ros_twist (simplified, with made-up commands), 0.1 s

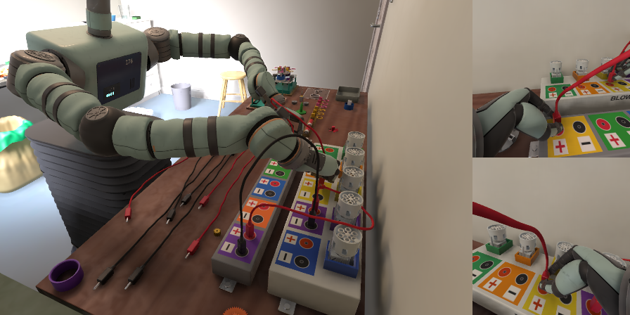R 786 -132 92, 4 59 -81, 100 -7 -1, 2, tips 13 29 105, 14 49 106, 5 38 53. L 680 54 67, 18 -64 -75, -96 -27 0, 2, tips 13 -29 104, 13 -49 105, 6 -38 52. Base. Camera 804 -662 437, -33 79 -51, 93 38 -1

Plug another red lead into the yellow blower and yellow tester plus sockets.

right_twist: {linear: {x: -0.002, y: 0.005, z: -0.015}, angular: {x: 0.00, y: 0.00, z: 0.00}}
right_gripper: {position: 0.000}
right_thumb: {thumb_x: 0.010, thumb_y: 0.050, thumb_z: -0.030}
right_index: {index_x: 0.020, index_y: -0.050, index_z: -0.030}
right_middle: {middle_x: 0.000, middle_y: 0.000, middle_z: 0.000}
left_twist: {linear: {x: 0.000, y: -0.001, z: -0.009}, angular: {x: 0.00, y: 0.00, z: 0.00}}
left_gripper: {position: 0.000}
left_thumb: {thumb_x: 0.010, thumb_y: -0.080, thumb_z: -0.050}
left_index: {index_x: 0.020, index_y: 0.081, index_z: -0.050}
left_middle: {middle_x: 0.000, middle_y: 0.001, middle_z: 0.010}
cmd_vel: {linear: {x: 0.000, y: 0.000}, angular: {z: 0.00}}
